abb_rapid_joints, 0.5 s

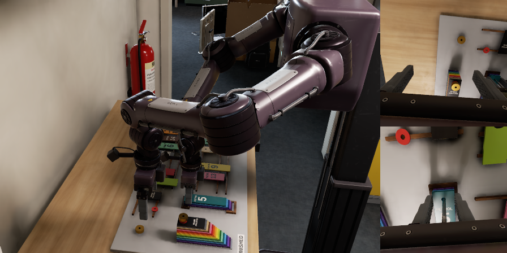R joints 58 -1 -104 65 -64 -23 154, 380 60 787, 0 0 -100, 2 -100 0, 39. L joints 76 53 -96 95 -74 -10 133, 466 267 934, 0 0 -100, 2 -100 0, 110. Torso joints 850. Base. Camera 262 1047 1632, 11 -86 -50, -99 -14 3
T_ROB_R: MoveAbsJ [58.4,-1.1,-104.4,65.2,-64.0,-23.1,153.8], vmax, fine, tool0;
T_ROB_R: g_MoveTo 39.1;
T_ROB_L: MoveAbsJ [76.0,52.9,-95.7,95.4,-73.6,-10.2,132.8], vmax, fine, tool0;
T_ROB_L: g_MoveTo 110.0;
Set_torso [849.9];
Set_base [0.0,0.0,0.0];

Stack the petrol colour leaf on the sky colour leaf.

T_ROB_R: MoveAbsJ [58.2,-1.2,-104.5,64.8,-63.8,-23.1,153.6], vmax, fine, tool0;
T_ROB_R: g_MoveTo 54.1;
Set_base [0.0,-0.1,0.0];
